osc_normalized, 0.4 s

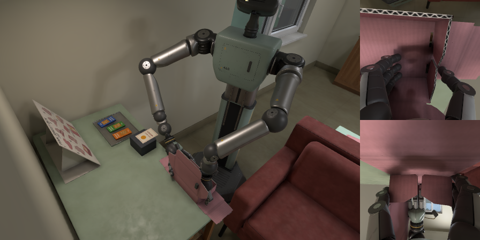R 528 -53 815, 32 75 -58, -94 32 -10, 126, tips 0 -73 145, 23 72 146, 0 71 147, -23 70 147. L 609 105 801, 5 -2 -100, 33 94 0, 80, tips 0 49 145, 23 -47 146, 0 -48 146, -23 -48 146. Base. Camera 1218 288 1824, -66 -37 -65, -53 84 7

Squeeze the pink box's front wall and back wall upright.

[0.010, 0.011, 0.026, 0.050, 0.074, -0.009, -0.74, 0.000, 0.000, 0.000, 0.000, 0.007, 0.002, 0.000, -0.007, 0.001, 0.000, 0.000, 0.000, 0.000, 0.000, 0.000, 0.000, 0.000, 0.000, -0.27, 0.000, 0.000, 0.000, 0.000, -0.007, 0.005, 0.000, 0.000, 0.000, 0.000, 0.000, 0.000, 0.000, 0.000, 0.000]
